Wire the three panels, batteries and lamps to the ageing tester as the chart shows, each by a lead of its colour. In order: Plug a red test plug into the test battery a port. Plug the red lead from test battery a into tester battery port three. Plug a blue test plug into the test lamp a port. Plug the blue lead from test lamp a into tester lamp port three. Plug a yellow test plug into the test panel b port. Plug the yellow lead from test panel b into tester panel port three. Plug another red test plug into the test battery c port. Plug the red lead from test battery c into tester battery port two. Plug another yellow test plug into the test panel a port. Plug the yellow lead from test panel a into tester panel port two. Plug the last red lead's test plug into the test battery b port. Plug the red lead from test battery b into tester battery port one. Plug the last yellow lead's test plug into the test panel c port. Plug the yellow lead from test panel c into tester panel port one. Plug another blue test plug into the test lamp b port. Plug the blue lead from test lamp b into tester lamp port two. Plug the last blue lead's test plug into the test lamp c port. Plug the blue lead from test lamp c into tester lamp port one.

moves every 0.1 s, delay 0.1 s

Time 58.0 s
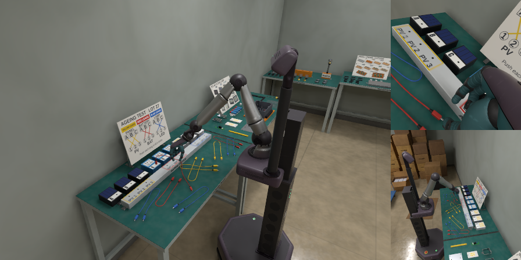C528 R470719571500596472400501506013t515527624i515566625m506544574r490540567l479539560e558606600

R542520476477475500500e518565603
R538531477475474499500e510586601
R531543480477475498500e500598586
R520549486482482498500e491590561
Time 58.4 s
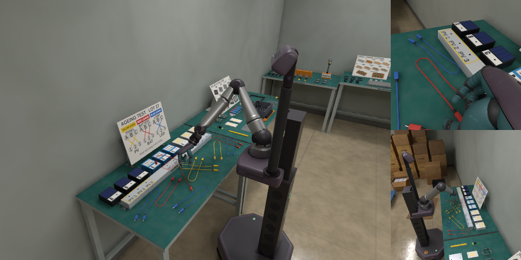C528 R484727563512587452402502478013t515527624i515566625m506544574r490540567l479539560e562623630

R512549492489489499500
R506539496
R503527498
hold
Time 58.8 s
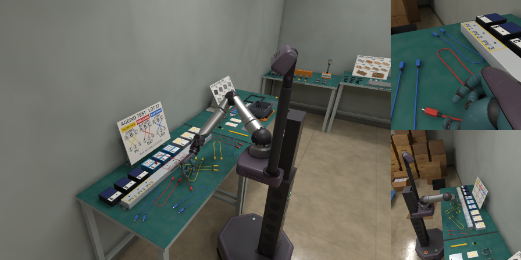C528 R489741560521580443406500465013t515527624i515566625m506544574r490540567l479539560e558648646

R501506500
hold
R501500500
hold
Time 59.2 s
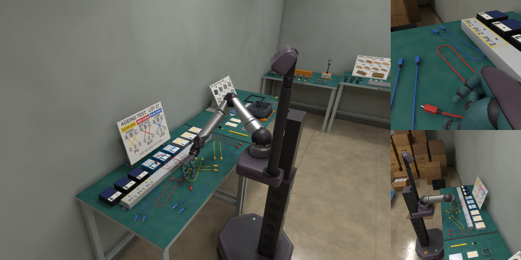C528 R489744560521580443406500465013t515527624i515566625m506544574r490540567l479539560e557651647

hold
R501503494
R502510486
R503516478500501500500
R503518474
R503518477
